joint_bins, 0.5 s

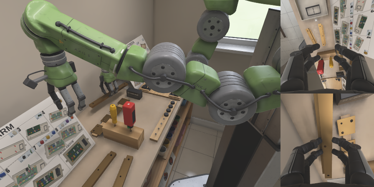R joints 31 13 50 39 45 -127 -117, 523 -463 79, 1 0 -100, -66 75 -1, 22, tips 18 -19 146, 18 19 146, -18 19 146, -18 -19 145. L joints -21 58 44 13 114 154 -93, 634 -19 336, 0 0 -100, 66 -75 0, 39, tips 18 27 147, 18 -27 147, -18 -27 147, -18 27 147. Torso joints 783. Base. Camera 484 453 676, -13 -82 -56, -98 18 -3

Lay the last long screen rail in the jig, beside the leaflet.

154 67 189 148 153 93 168 15 128 128 128 128 128 128 128 128 128 128 128 128 128 128 128 128 128 128 128 79 128 128 128 128 128 128 128 128 128 128 128 128 128 128 128 128
